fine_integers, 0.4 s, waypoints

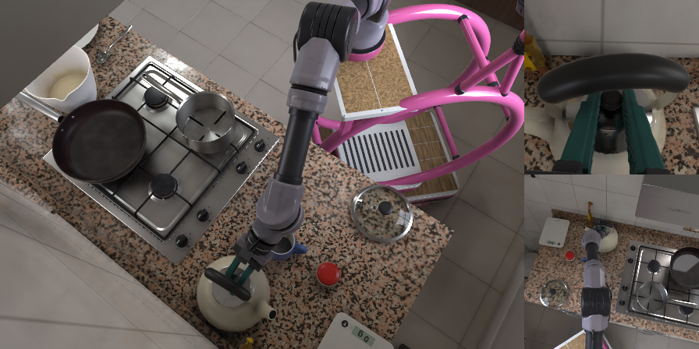R 724 643 163, 57 47 -67, 64 -77 0, 21. Camera 645 784 1148, -4 -39 -92, -99 15 -2
72357,64349,16348,-24866,-9038,-11040,2142

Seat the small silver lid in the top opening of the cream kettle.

72764,64609,16065,-24507,-8878,-11518,0
